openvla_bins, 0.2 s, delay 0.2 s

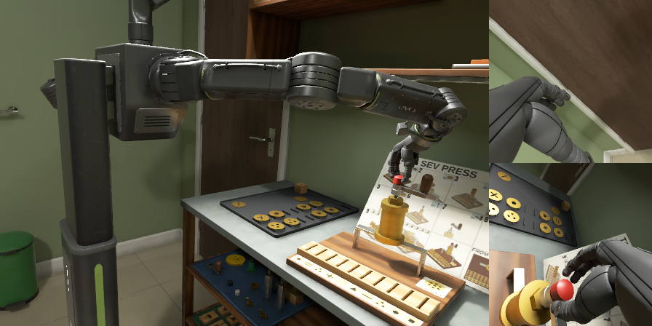R 389 34 817, -5 97 24, -4 -25 97, 33, tips 13 16 104, 20 62 106, 5 62 105, -8 33 55, -18 33 50. L -464 -342 1528, 10 85 52, -46 50 -73, 81, tips 13 10 103, 18 -89 104, 3 -90 105, -11 -90 102, -24 -88 86. Base. Camera 1304, 6 -97 -24

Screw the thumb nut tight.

128 128 128 128 128 128 73 128 132 128 128 123 128 128 124 128 128 128 128 128 128 128 128 128 128 128 128 128 255 128 128 128 128 128 128 128 128 128 128 128 128 128 128 128 128 128 128
